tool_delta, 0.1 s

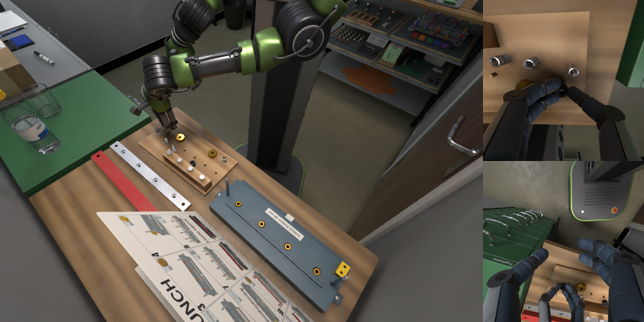R -180 502 682, 0 100 0, 96 0 -28, 42, tips 0 -30 146, 12 29 147, -12 29 146. L -239 568 542, 0 100 0, -70 0 72, 9, tips 0 13 146, 12 -12 146, -12 -13 147. Base. Camera 604, 1 82 58, 100 -2 0

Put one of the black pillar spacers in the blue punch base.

R500500500500500500499t500500500i500500500m500500500 L494453476499500522491t500496499i500502499m500505498 B500500500
